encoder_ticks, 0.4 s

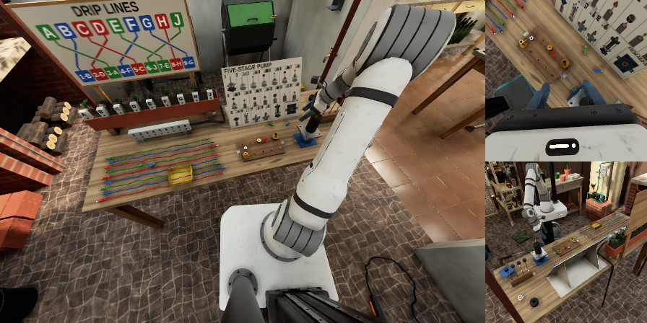R joints 30 33 99 34 55 65, 582 -182 236, 20 41 -89, 90 -44 0, 67. Torso joints 532. Base. Camera -8 147 788, 52 -3 -85, -5 -100 0
2387,2426,3175,2433,2669,2786,67,532,0,0,2048

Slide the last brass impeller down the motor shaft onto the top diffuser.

2296,2410,3272,2454,2631,2679,67,532,0,0,2048
